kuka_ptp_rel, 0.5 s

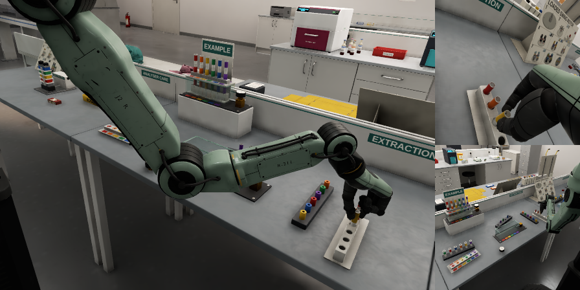R joints 37 25 84 3 -71 -4, 632 -377 77, 2 -1 -100, 84 -55 2, 1, tips 19 42 149, 21 71 150, 8 53 84, -13 49 75. Torso joints 685. Base. Camera -93 -591 587, 61 65 -45, 75 -66 5

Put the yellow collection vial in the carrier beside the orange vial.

PTP_REL {A1 0.01, A2 -0.24, A3 -1.20, A4 0.03, A5 1.44, A6 -0.09}
GRIP(0.3)
